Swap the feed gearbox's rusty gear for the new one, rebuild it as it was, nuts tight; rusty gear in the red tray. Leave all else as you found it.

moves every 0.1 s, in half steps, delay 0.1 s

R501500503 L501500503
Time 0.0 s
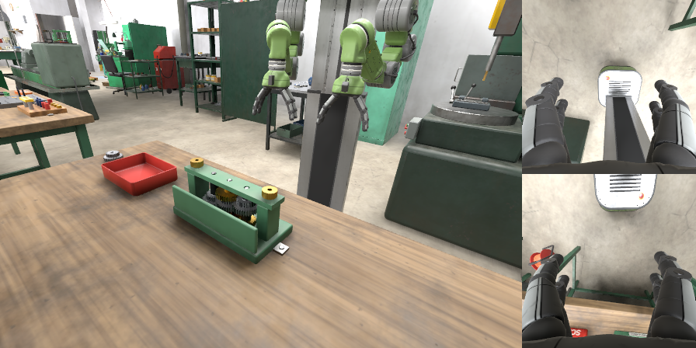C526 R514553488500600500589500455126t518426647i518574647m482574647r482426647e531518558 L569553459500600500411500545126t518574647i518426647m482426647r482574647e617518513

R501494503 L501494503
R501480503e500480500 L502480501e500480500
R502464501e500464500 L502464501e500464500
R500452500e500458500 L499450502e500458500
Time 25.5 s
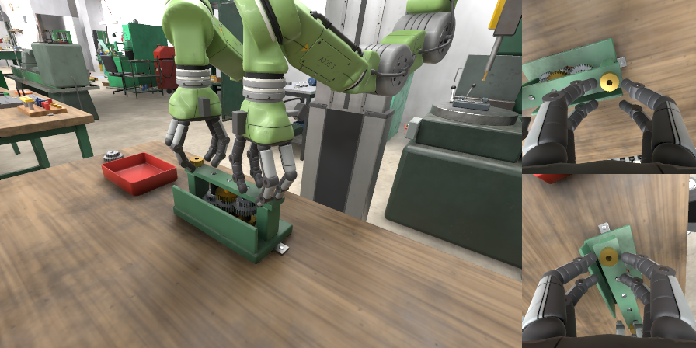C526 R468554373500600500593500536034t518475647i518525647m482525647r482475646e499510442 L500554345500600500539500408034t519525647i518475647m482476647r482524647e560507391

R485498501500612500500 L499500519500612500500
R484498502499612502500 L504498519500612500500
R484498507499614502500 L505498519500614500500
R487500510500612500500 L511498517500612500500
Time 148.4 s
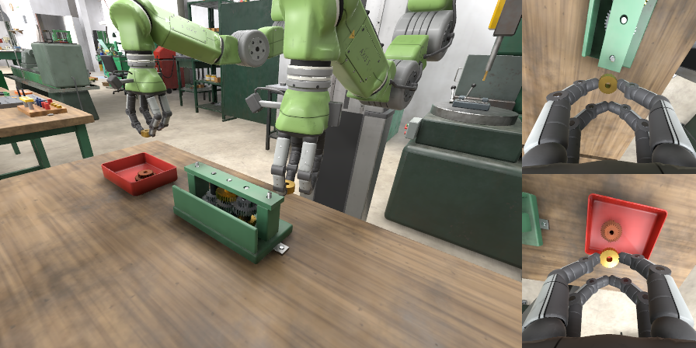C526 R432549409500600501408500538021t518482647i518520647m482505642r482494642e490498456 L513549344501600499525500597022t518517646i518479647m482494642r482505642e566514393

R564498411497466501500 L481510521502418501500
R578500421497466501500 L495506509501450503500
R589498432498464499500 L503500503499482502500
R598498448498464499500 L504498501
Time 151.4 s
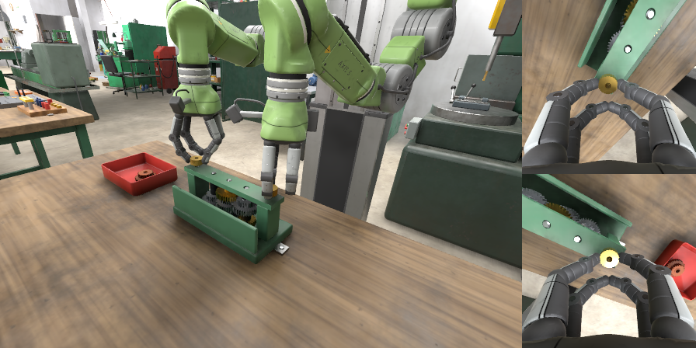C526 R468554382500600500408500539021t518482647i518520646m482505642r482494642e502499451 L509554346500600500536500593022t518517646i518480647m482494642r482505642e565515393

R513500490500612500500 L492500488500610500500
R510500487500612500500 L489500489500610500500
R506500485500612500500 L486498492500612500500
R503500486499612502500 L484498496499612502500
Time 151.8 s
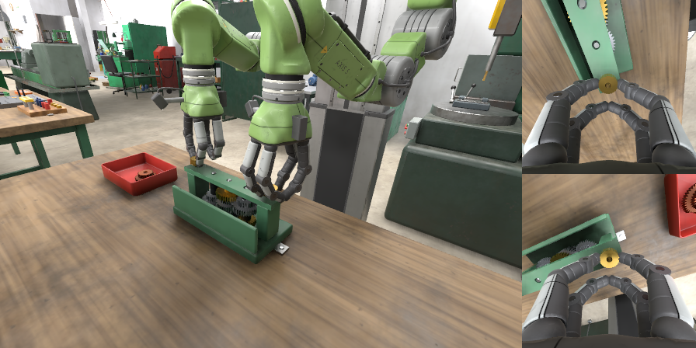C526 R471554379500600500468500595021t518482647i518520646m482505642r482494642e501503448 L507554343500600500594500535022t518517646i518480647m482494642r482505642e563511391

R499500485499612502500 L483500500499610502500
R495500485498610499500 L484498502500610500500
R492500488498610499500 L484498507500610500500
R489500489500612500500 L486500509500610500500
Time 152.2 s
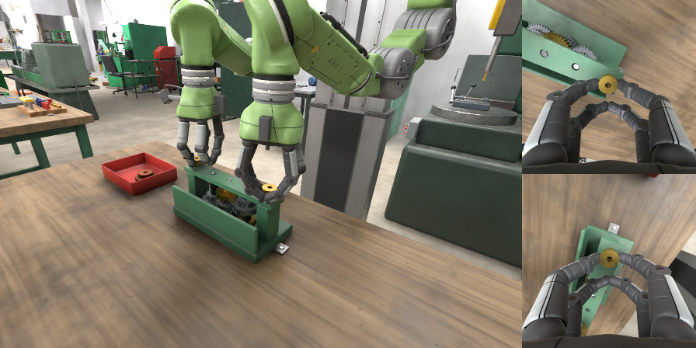C526 R470554375500600500549500587021t518482647i518520646m482505642r482494642e500506445 L503554343500600501588500453022t518517646i518480647m482494642r482505642e561508391

R486500492500612500500 L489498513499612502500
R485500494500612500500 L490498515499612502500
R484500498500612500500 L493498517500612500500
R482500502500612500500 L497498518500612500500
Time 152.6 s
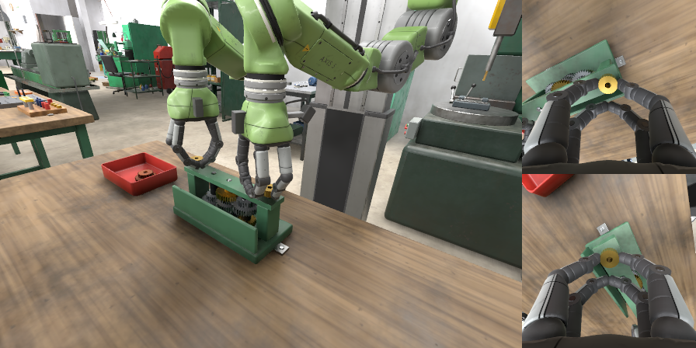C526 R467554373500600500598500520021t518482647i518520646m482505642r482494642e498509441 L501554346500600500524500403022t519517646i518479647m482494642r482505642e561505392

R483500506499610502500 L502500518499612502500
R486500509499610502500 L504498519499612502500
R487500512500610500500 L508498518500610500500
R488500515500612500500 L511500515500610500500
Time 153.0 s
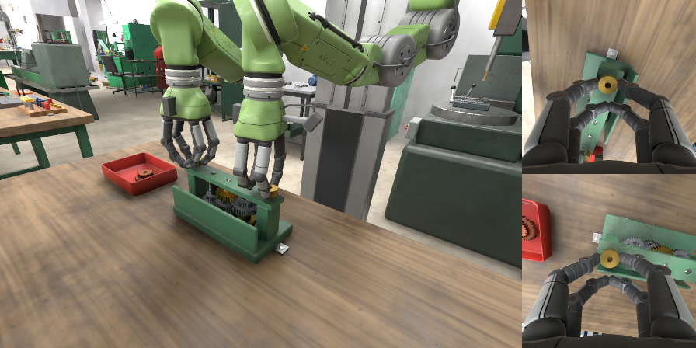C526 R463554374500600500580500440021t518482647i518520646m482505642r482494642e496512441 L501554349500600500443500418022t518517646i518479647m482494642r482505642e563503395

R491500518500612500500 L515500512500612500500
R495500519499610502500 L515498510500612500500
R499500519499610502500 L517500507500612500500
R504500519500610500500 L518498503500610500500
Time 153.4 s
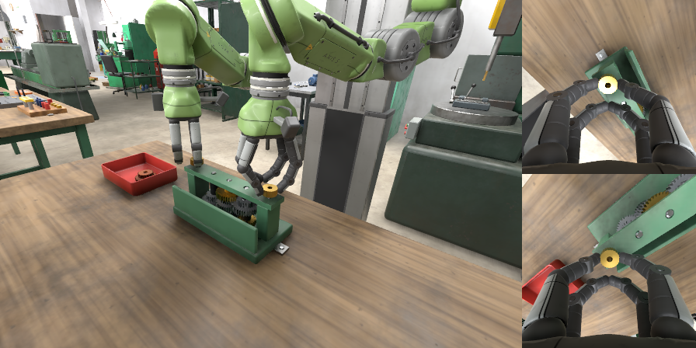C526 R462554378500600500508500400021t518482647i518520647m482505642r482494642e496516443 L504554351500600500401500489022t518517646i518479647m482494642r482505642e566500397

R506500517500612500500 L517498500500612500500
R509500516500612500500 L517500496500612500500
R511500515500612500500 L516500493500612500500e507496498
R515500512500610500500 L513498490500610500500
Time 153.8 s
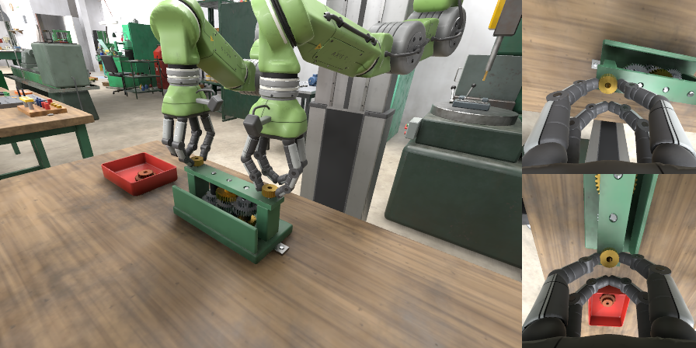C526 R463554381500600500431500428021t518482647i518520647m482505642r482494642e497519445 L508554351500600500426500567022t518517646i518479647m482494642r482505642e568497398

R516500508500610500500 L510498487500612500500
R518500505500604500500 L507498488500604500500e498494493
R512500502500566500500 L505498493500564500500
R504500501 L501498498500524500500
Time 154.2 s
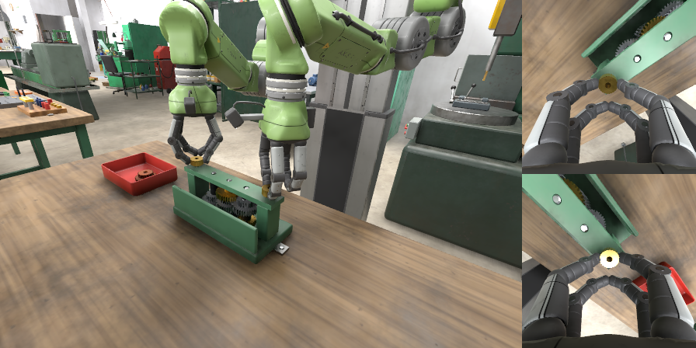C526 R466554382500600500400500497021t518482647i518520647m482505642r482494642e499520447 L509554348500600500493500600022t518517646i518479647m482494642r482505642e569496397

hold
R501500503500500500500
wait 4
L499498502
hold
hold
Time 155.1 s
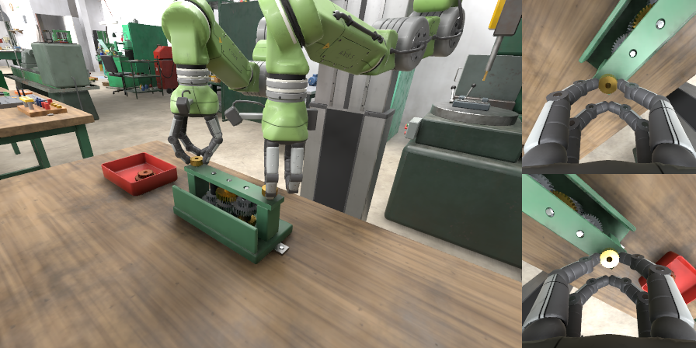C526 R467554382500600500400500501021t518482647i518520647m482505642r482494642e499520447 L509554348501600500498500600022t518517646i518479647m482494642r482505642e568496397

R499498502500496500500t500510496i500485495m500493497r500507497 L499498502499496502500t500490497i500516495m500507497r500493497
R495498502500486500500t500499500i500499500m500499500r500501500 L499498502499486502500t501500500i500501500m500501500r500499500
R489498500500448500500i500501500m500501500r500499500 L497498507500448500500t500501500i500499500m500499500r500501500
R486498499500408500500t500499500i500502500m500501500r500499500 L497498514500408500500t500501500i500498500m500499500r500501500
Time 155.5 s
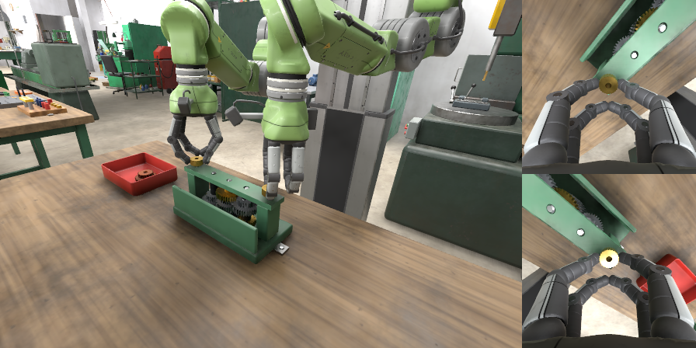C526 R466554382500600500402500483025t518480647i518521647m482506643r482493643e499519446 L509554348500600500480500598025t518519647i518478647m482492643r482506643e569497397

R485500494502390501500t500499500i500502500m500502500r500498500 L493498517500388500500t500501499i500498499m500498499r500502499
R486498492500388500500t500499500i500503500m500502500r500498500 L492500516500386500500t500502500i500498500m500498500r500502500
R489498489500388500500t500495500i500505500m500512502r500489502 L489500513500388500500t500506499i500495500m500489502r500512502
R492498486500386500500t500494499i500503500m500514503r500487503 L486500509500386500500t500504500m500487503r500514503
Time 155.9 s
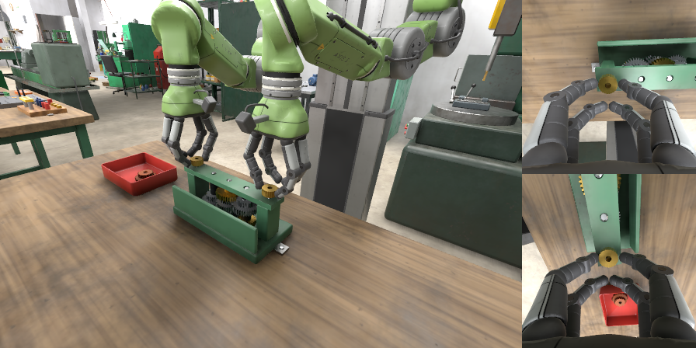C526 R462554380500600500448500415031t518477647i518524647m482510643r482489643e497515445 L507554351500600500413500550031t518522647i518475647m482489643r482510643e568501398

R498498484500386500500t500497500i500501500m500513503r500488503 L485498505500386500500i500498500m500488503r500513503
R500498483500386500500m500508502r500492502 L484498502500386500500i500501500m500492502r500508502
R504498484500388500500t500501500 L485498501500388500500r500505501
R508496486498388499500m500503501 L487500495500388500500r500503501
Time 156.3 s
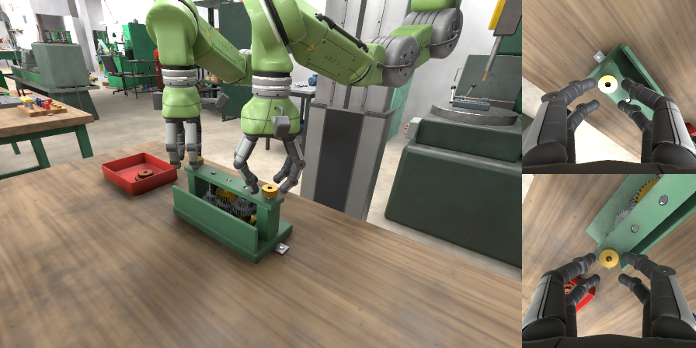C526 R462554376500600501531501405035t518474647i518526647m482523646r482476646e496511442 L503554351500600500406500466035t518525647i518474647m482476646r482523646e565505396

R511498487498388499500m500502500 L488500491500388500500i500501500
R514498491500388500500r500499500 L489498489500386500500
R516498493500388500500 L492498486500386500500
R519500496500386500500 L495498485500386500500
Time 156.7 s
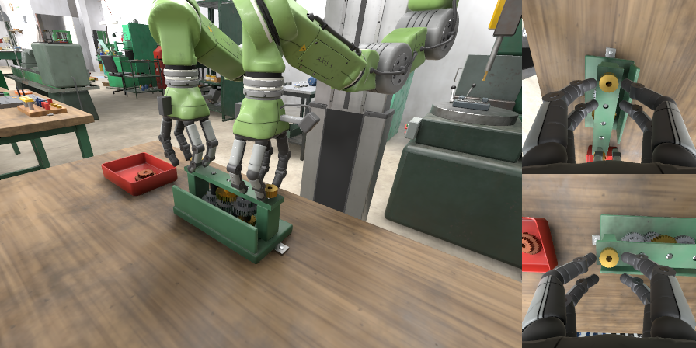C526 R464554374500600500592500461035t518475647i518526647m482525646r482475647e497508442 L501554349500600500465500406034t518525647i518475647m482476646r482525647e561508393

R520500499500386500500 L499498485500388500500
R518498503500388500500 L504498484500388500500
R519498507500388500500 L508498486500388500500
R517498511500386500500 L510498487500388500500
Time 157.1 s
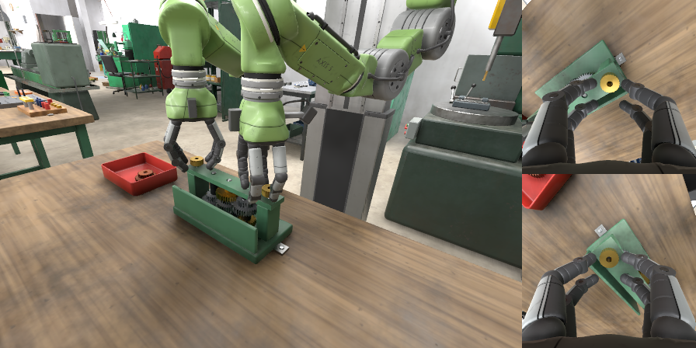C526 R468554374500600500589500545035t518475647i518526647m482525646r482475647e499505443 L501554345500600501548501412034t518525647i518475647m482476646r482525647e560511391

R514498514500388500500 L513498488498388499500
R511498515500386500500 L516498491498386499500
R508498518500386500500 L517500496500386500500
R504500519500388500500 L518500498500388500500
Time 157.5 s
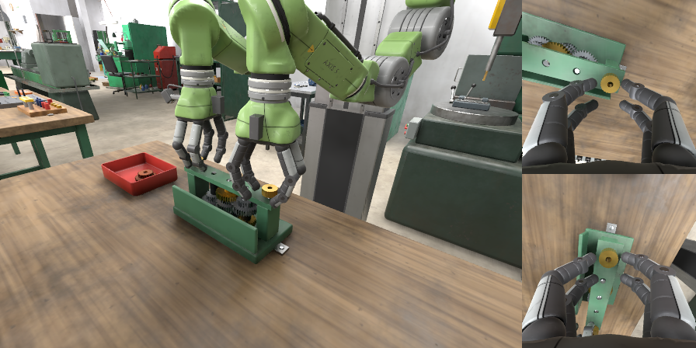C526 R471554377499600500524500597035t518475647i518526647m482525646r482475647e501503447 L504554343500600500598500479034t518525647i518475647m482476646r482525647e560514390

R501500520501388498500 L518498503500386500500
R497498518501388498500 L519498507500386500500
R493498517500386500500e502476511 L518500509500388500500
R492500516500386500500e501486509 L515500512500388500500
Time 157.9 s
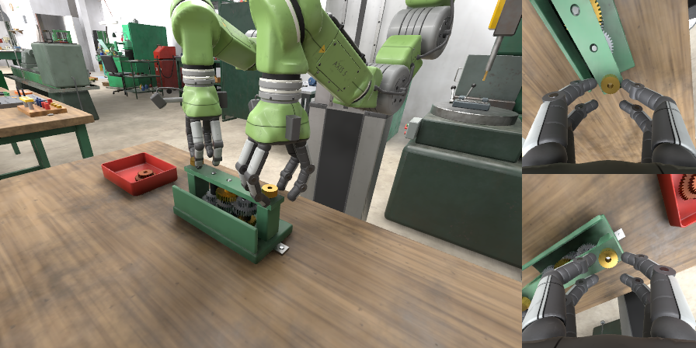C526 R470554380500600500442500582035t518475647i518526647m482525646r482475647e502499450 L507554344500600500580500560034t518525647i518475647m482476646r482525647e563518391

R489498513500386500500e496496505 L511498515500388500500
R486498509500388500500 L509498516501388498500
R485498505500388500500e493494497 L505498519501386498500
R486500503500394500500e493492495 L502500518500396500500
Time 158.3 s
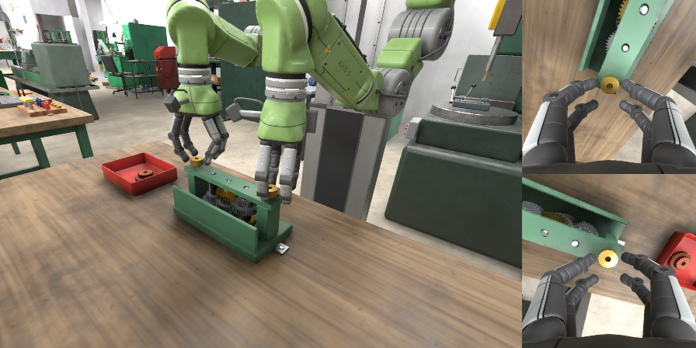C526 R467554382500600500400500510035t518475647i518525647m482525646r482475647e501498451 L509554347501600500506500600034t518525647i518475647m482476646r482525647e564519393

R491498501500434500500e495488496 L500498511499436502500
R497498501500478500500e497494497 L500498504500478500500
L501500503500496500500
hold
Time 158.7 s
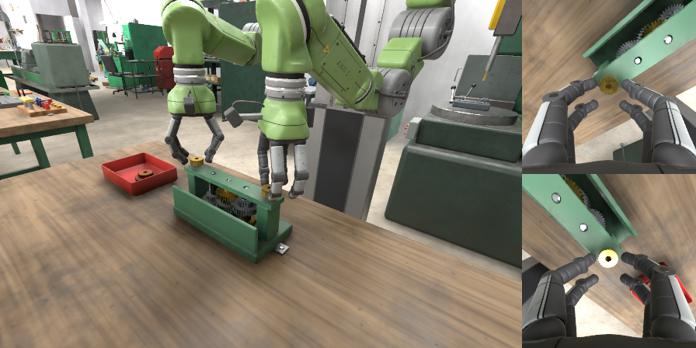C526 R465554382500600500402500480035t518475647i518526647m482525646r482475647e501496451 L509554348500600500477500597034t518525647i518475647m482476646r482525647e565519394

hold
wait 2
R501500503500502500500t500506500i500494500m500495500r500506500 L504498501500502500500t500495500i500506500m500505501r500494500
R502500501500504500500t500511500i500489500m500489500r500510500 L504498500500504500500i500511500m500510501r500490500
R504498501500506500500t500505499i500493498m500493499r500507499 L503500499500506500500t500495500i500506500m500505500r500495500
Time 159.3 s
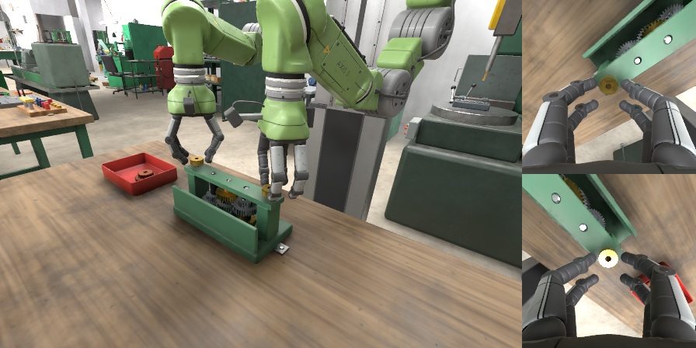C526 R465554382500600500402500481029t518478647i518523647m482523647r482478647e501496451 L509554348500600500478500598028t518522647i518478647m482478647r482522647e565519394

R502498501500506500500t500509496i500486494m500486495r500514495 L502500501500506500500i500501500m500506500r500495500
R501498503500506500500t500515493i500477489m500480491r500520490 L501500503500506500500t500495498i500508497m500506497r500495498
R501496503498508499500t500517493i500475489m500481491r500519491 L502500501500508500500t500488496i500519493m500516494r500485494
R504496501497520501500t500519493i500474489m500486494r500514494 L503498499500520500500t500482493i500528488m500522489r500478489
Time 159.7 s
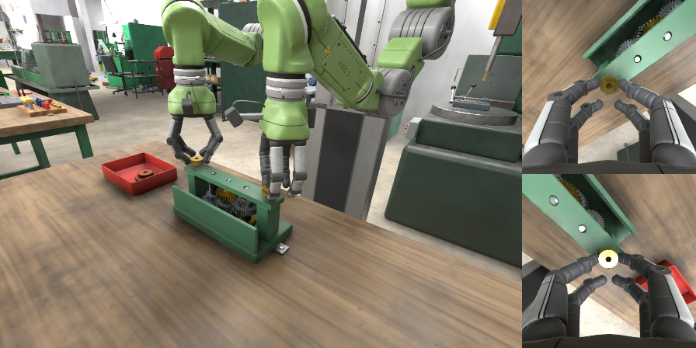C526 R466554382500600501401500486022t518481646i518519646m482506641r482494641e501497451 L509554348500600500483500599024t518520647i518480647m482487645r482514646e565519394

R508496501499538502500i500474489r500512495 L503498497500538500500t500482492i500528487m500519490r500481490
R513496501500570500500 L501498492500570500500t500480492i500529487m500515493r500485493
R516496498500596500500t500519492 L499498487500596500500m500514493
R516496493499606502500 L497498486500608500500
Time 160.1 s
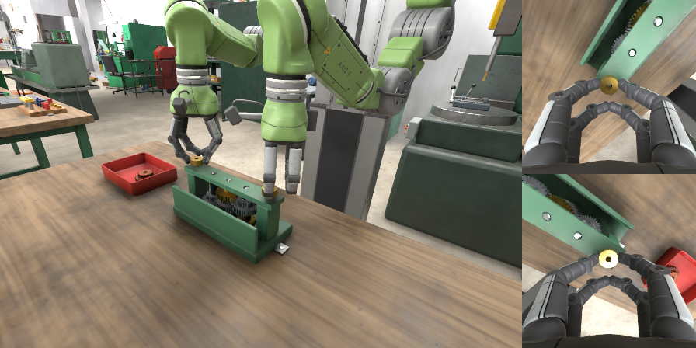C526 R467554382500600500404500526022t518481646i518519646m482506642r482495642e502499451 L509554346500600500523500597021t519519646i518481647m482495642r482506642e564517393

R514498491499610502500 L492498486499610502500
R513498490500610500500 L489498489499610502500
R510496487500610500500 L488498491500610500500
R506498485500610500500 L485498494500610500500
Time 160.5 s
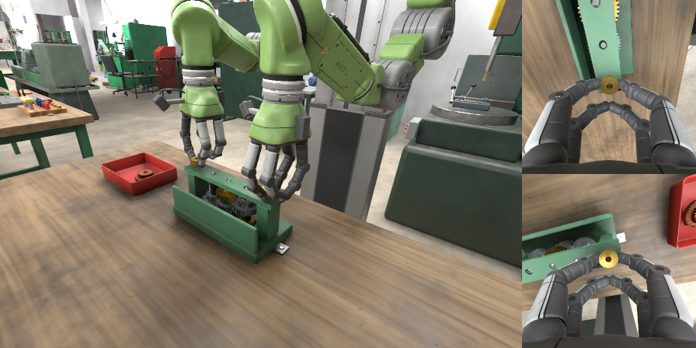C526 R470554380500600500454500589022t518481646i518519646m482506642r482495642e502503449 L507554343500600500588500548021t519519647i518482647m482495642r482506642e563513391

R502498484499612502500 L484498498499610502500
R499498485499610502500 L485498501499608502500
R495498485499610502500 L483498504499608502500
R492498488500610500500 L484498507499610502500
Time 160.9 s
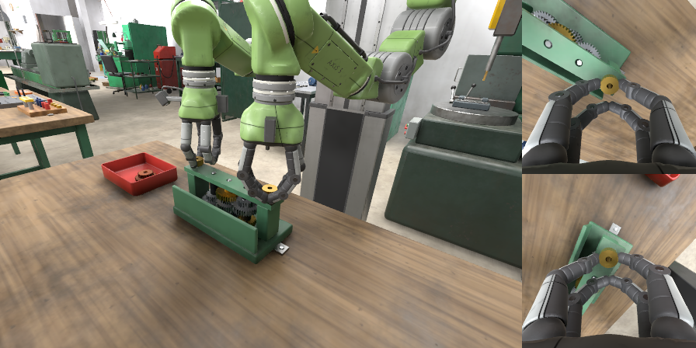C526 R471554376500600500535500594022t518481646i518519646m482506642r482495642e501507445 L504554343500600501595500468021t519519647i518482647m482495642r482506642e561510390

R489496489500610500500 L486498509499612502500
R486498492500610500500 L489498513497610501500
R485498494499610502500 L492498516497610501500
R484498498499610502500 L493498517500610500500
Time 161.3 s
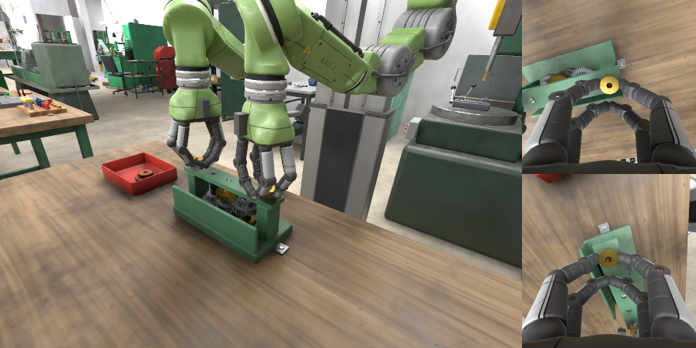C526 R468554374500600500593500537022t518481646i518519646m482506642r482495642e499510442 L501554345500600500539500408022t519519647i518482647m482495642r482506642e561507392

R484498502500610500500 L497498518500610500500
R483498506500610500500 L502498518499610502500
R484498509500612500500 L504498519499610502500
R487498512500610500500 L506498517500610500500
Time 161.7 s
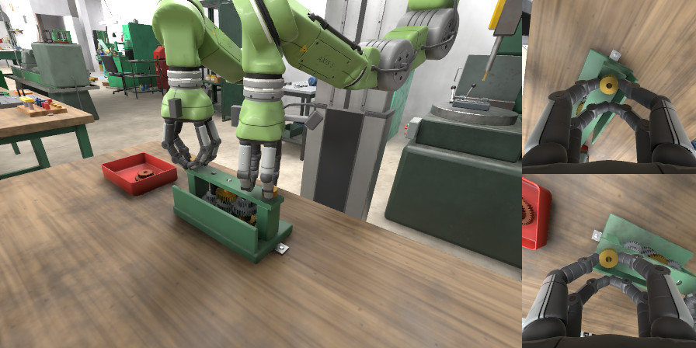C526 R464554374500600500589500455022t518481646i518519646m482506642r482495642e497512441 L501554349500600500458500409021t519518647i518481647m482495642r482506642e563505394

R490498515500608500500 L509498516500610500500
R492498516500610500500i499473488 L512498513500610500500
R495498518500610500500 L515498510500612500500
R499498519500610500500 L517498507502612501500
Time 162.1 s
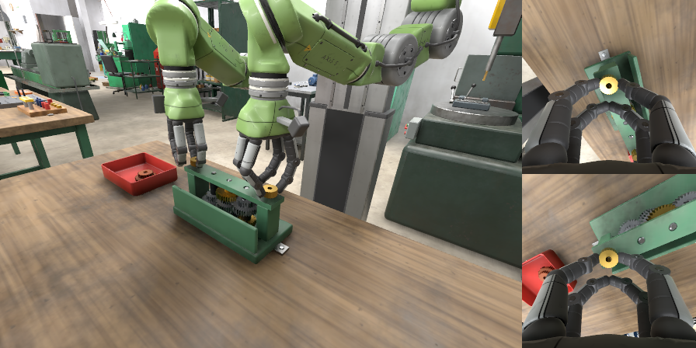C526 R462554377500600500526500404022t518481646i518519646m482506642r482495642e496516442 L504554351500600500405500470021t519518646i518481647m482495642r482506642e566502397

R503498520500610500500 L516498504502610501500
R506498517500610500500 L517498500499610502500
R509498516500610500500i499473488 L516498498499610502500
R511496515500610500500i499473488 L513498494500610500500i501529487
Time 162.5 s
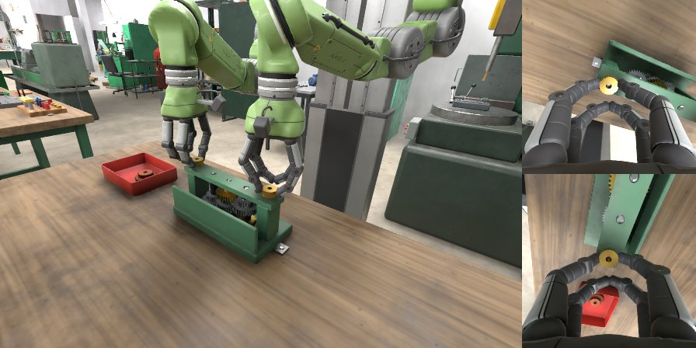C526 R462554380500600500446500416021t518481646i518519646m482506642r482495642e497519444 L507554351500600500414500551021t519518647i518481647m482495642r482506642e568499398

R515498512500610500500i499473488 L513498490500610500500i501529486
R516498508500608500500i499473488 L509498488500610500500i501529486
R515496506500602500500i498473488 L507498488500604500500i501529486
R510498502500564500500i498473488 L505498493500564500500i501529487e496500494
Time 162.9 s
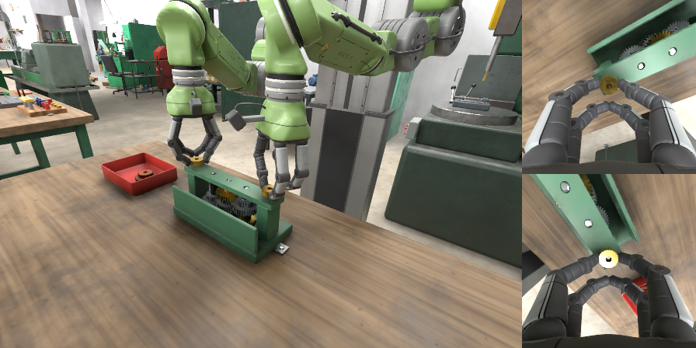C526 R465554382500600500402500482021t518481646i518519646m482506642r482495642e499519446 L509554348500600500479500598021t519518647i518481647m482495642r482506642e569495397

R504498501i498473488 Li501529487e497508497
Rt501519492i498474488 Li502529487
Ri498473488 Li502529487
Rt500514495i499480492m500491496r500509496 Lt500486495i501523491m500511495r500489495
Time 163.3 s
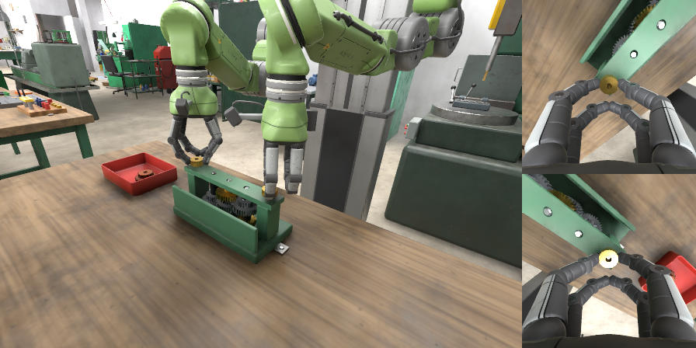C526 R466554382500600500400500501021t518481646i518519646m482506642r482495642e499519447 L509554347500600500498500600021t519518647i518481647m482495642r482506642e568496396

R499496502498496499500t500505499i500493498m500497499r500503499 L501498503500496500500t500495498i500508497m500504498r500496498
R499498502498486499500t499500500i500501500m500501500r500499500 L502498505500484500500t500501500i500499500m500499500r500501500
R494498500500448500500t500499500i500501500m500501500r500499500 L500498511500446500500t500501500i500499500m500499500r500501500
R488498498500408500500t500499500i500501500m500502500r500498500 L499500514500408500500t500502500i500499500m500499500r500502500
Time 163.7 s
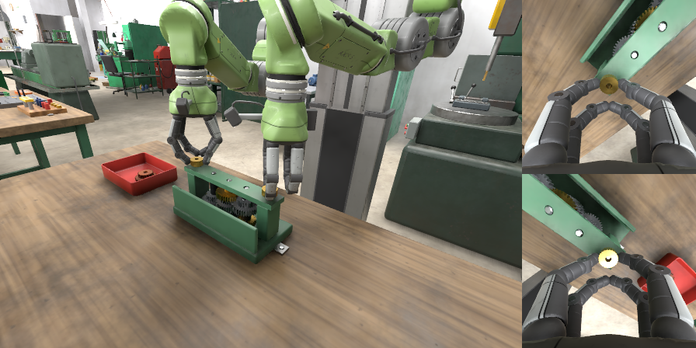C526 R466554382500600500400500491025t518479647i518521647m482507643r482493642e499519446 L509554348500600500488500599025t519520647i518479648m482493643r482507643e569497397

R487498495500390500500t500498500i500502500m500502500r500498500 L493500517500390500500t500502500i500499500m500498500r500502500
R486498492499386502500t500495499i500505500m500508501r500492501 L492498516500386500500t500505500i500495500m500492501r500508501
R489498489499386502500m500512503r500488503 L489498513500386500500t500505500i500495499m500486502r500512502
R492498486500386500500t500498500i500502500m500512503r500487503 L486500509500386500500t500502500i500497499m500487503r500512503
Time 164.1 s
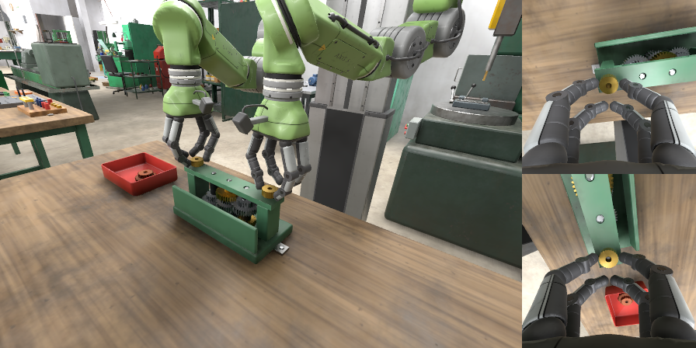C526 R463554381500600500439500421032t518475647i518524647m482512643r482488643e497516445 L507554351500600500419500558032t519524647i518476648m482489644r482512644e568501397

R497498486500388500500m500509503r500490503 L484500507500388500500i500500499m500490502r500509502
R499498485500388500500m500506501 L484498502500388500500r500506502
R504500484500386500500r500497501 L484498498500386500500m500497501
R508498484500386500500 L484498496500386500500m500498501
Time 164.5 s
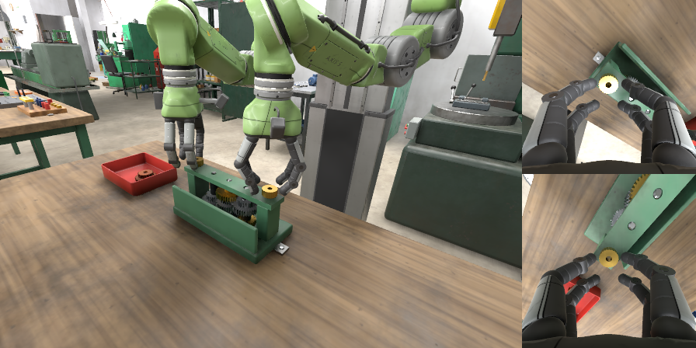C526 R462554377500600500521500402034t518474647i518525647m482523646r482477646e496512443 L504554351500600500403500477035t519525647i518475647m482477646r482523646e565505396

R511498487500388500500 L488498491500388500500r500501500
R514498491500388500500r500499500 L490498487500386500500
R517498494500386500500 L492498486500386500500
R519498496500386500500 L497498486500386500500
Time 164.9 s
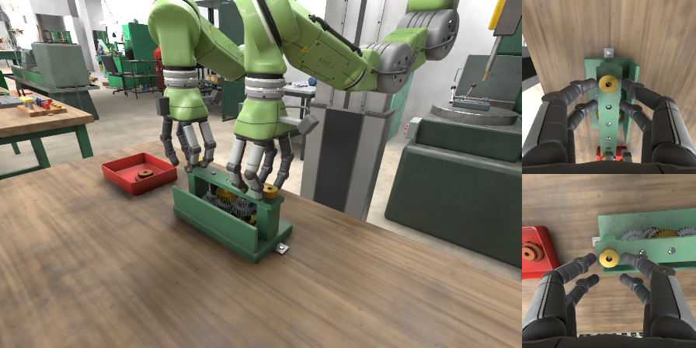C526 R464554374500600501587500452034t518475647i518525647m482524646r482476646e497508442 L501554349500600500455500411034t519525647i518475646m482475647r482525647e561508393

R520498499498388499500 L501500486500388500500
R518500503500388500500 L503500486500388500500
R517498507500386500500 L506498485500386500500
R515498510500386500500 L510498487500386500500
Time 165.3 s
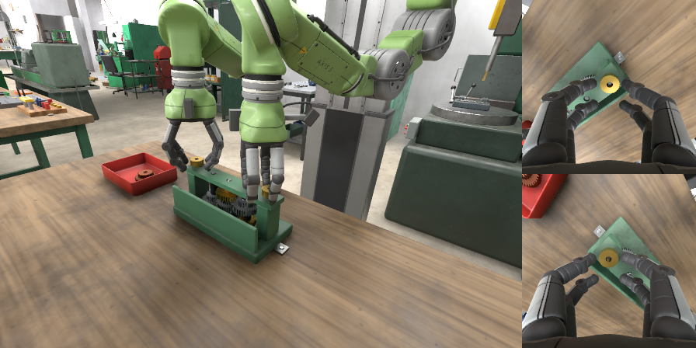C526 R468554374500600500594500535034t518475647i518525647m482524646r482475646e499506443 L501554345500600500538500407034t519525647i518475646m482475647r482525647e560511391

R514500514500388500500 L513498488500388500500
R513500516500388500500 L516498491500388500500
R508498518500386500500 L517498494500386500500
R505498519500386500500 L518500498501386498500
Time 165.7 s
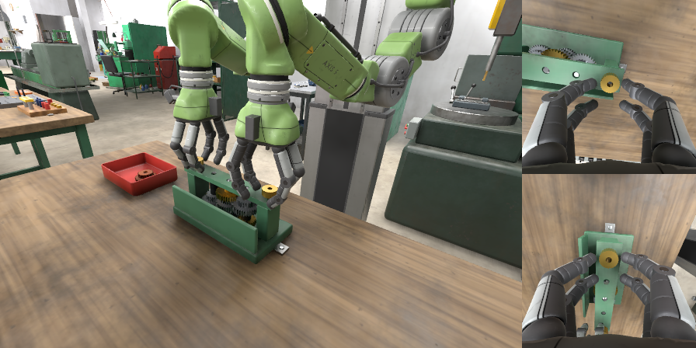C526 R470554376500600500535500594034t518475647i518525647m482524646r482475646e501503447 L503554343500600500595500468034t519525647i518475646m482475647r482525647e561514390

R501498520500386500500e502494507 L518498503501386498500e508506501
R497498518500388500500 L517498507500388500500
R493500517500388500500 L517500511500388500500
R492500516500388500500 L515500512500388500500
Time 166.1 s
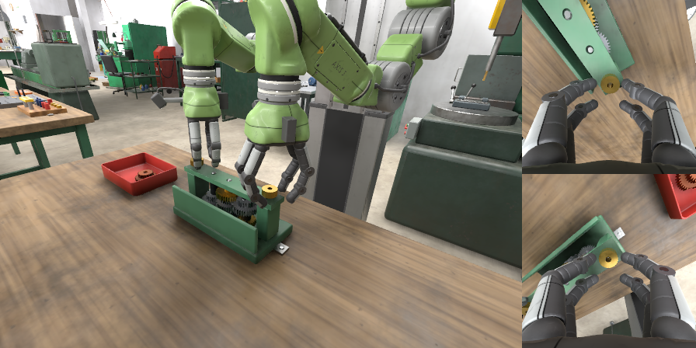C526 R470554380500600500451500587034t518475647i518525647m482524646r482475646e502501450 L507554343500600500586500551034t519525647i518475646m482475647r482525647e563517391

R489498513500386500500 L512498513500388500500
R486498509500386500500 L509498516500388500500
R483498504500388500500 L505498519501388498500
R486500503500396500500 L502498518501394498500
